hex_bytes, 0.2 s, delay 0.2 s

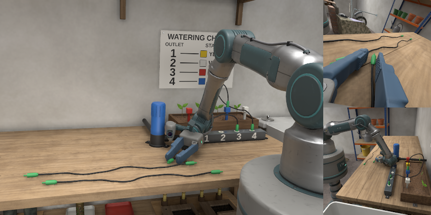R 42 386 937, -54 31 -78, -83 -4 56, 24. Base. Camera 405, 1 22 98, 100 -3 0

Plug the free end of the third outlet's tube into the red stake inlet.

800800800800800800FFF800800800
